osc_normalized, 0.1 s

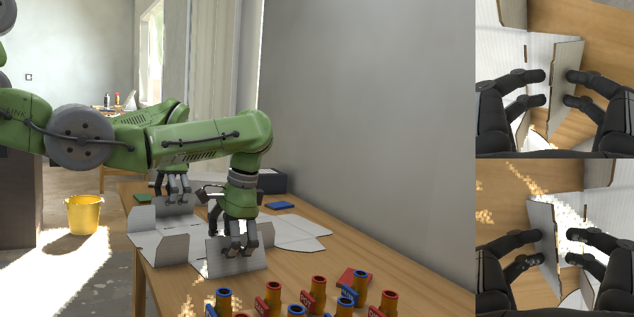R 532 -128 42, -7 16 -98, -5 98 17, 27, tips 18 -22 130, 18 21 130, -18 21 130, -18 -22 130. L 499 196 43, -4 -18 -98, -17 97 -17, 23, tips 18 20 130, 18 -19 130, -18 -19 129, -18 19 129. Base. Camera 213 -852 372, 41 90 -17, 91 -40 6

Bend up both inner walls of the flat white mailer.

[0.028, -0.052, -0.061, -0.006, -0.046, 0.040, 0.53, 0.000, 0.000, 0.000, 0.000, 0.000, 0.000, 0.000, 0.000, 0.000, 0.000, 0.008, -0.003, 0.012, 0.059, -0.061, 0.010, -0.043, -0.026, 0.53, 0.000, 0.000, 0.000, 0.000, 0.000, 0.000, 0.000, 0.000, 0.000, 0.000, 0.000, 0.000, 0.000, 0.000, 0.000]
